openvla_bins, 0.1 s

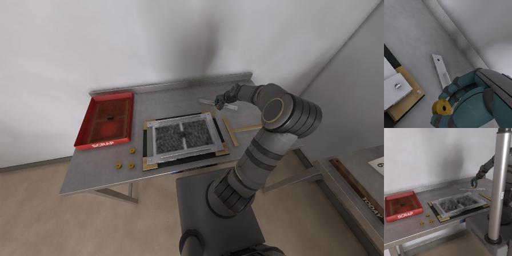R 165 -128 783, 1 58 81, -32 -77 55, 20, tips 13 23 104, 20 55 105, 5 55 105. Base. Head -12 54. Camera 629, 0 -58 -81

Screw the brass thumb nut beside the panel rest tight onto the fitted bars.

124 129 127 129 114 109 16 128 128 128 128 128 128 128 128 128 128 128 128 128 128
